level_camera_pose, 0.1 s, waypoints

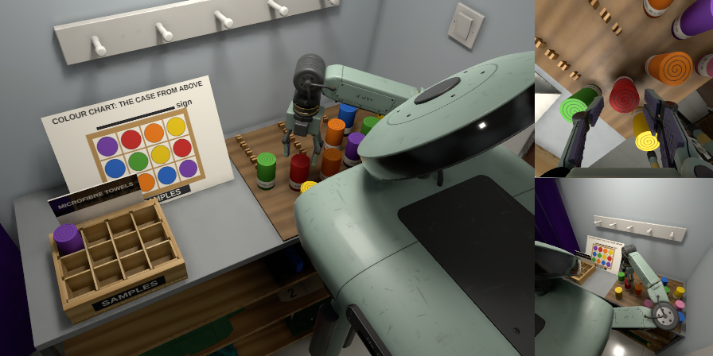R 107 787 831, 0 100 0, 96 0 -29, 64. Base. Camera 1709, 2 73 69, 100 -2 0
R527697458500600500596500471064 B500500500

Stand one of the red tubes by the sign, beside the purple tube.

R527705458500600500596500473064
